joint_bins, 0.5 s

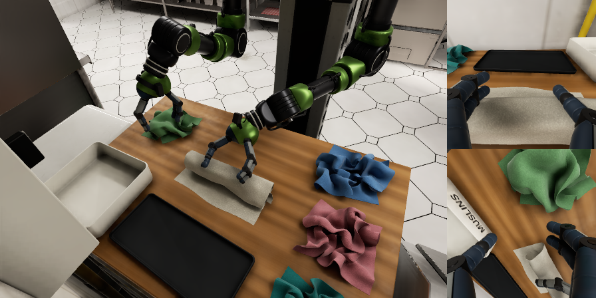R joints -3 6 116 -18 -80 -155, 556 -230 113, 11 0 -99, -90 42 -9, 74, tips 0 -46 146, 12 45 146, -12 45 147. L joints -25 -6 98 39 -26 56, 604 3 73, 95 0 -31, -4 -99 -10, 94, tips 0 56 145, 12 -55 147, -12 -55 147. Torso joints 686. Base. Camera 960 251 600, -57 -39 -72, -50 87 -7

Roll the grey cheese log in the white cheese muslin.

128 128 128 128 128 128 149 128 128 128 128 128 128 128 128 128 127 127 125 132 132 123 190 128 128 128 128 128 128 128 128 128 128 128 128 128
